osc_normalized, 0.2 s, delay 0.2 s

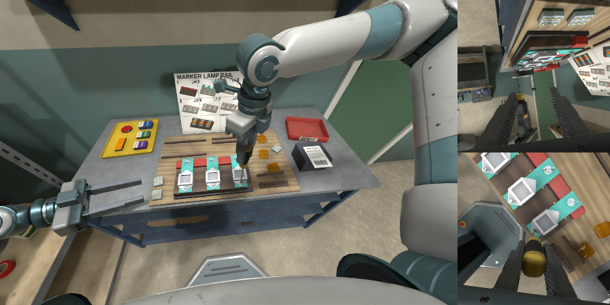R 418 -88 219, -2 2 -100, 68 -73 -3, 29. L 374 239 155, 33 -91 -26, 94 34 0, 54. Base. Camera 131 -7 575, 65 -7 -75, -11 -99 0

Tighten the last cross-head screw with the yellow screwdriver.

[0.000, 0.011, -0.003, -0.014, 0.006, 0.690, 0.68, 0.000, 0.000, 0.000, 0.000, 0.000, 0.000, 0.15, 0.000, 0.000, 0.000]
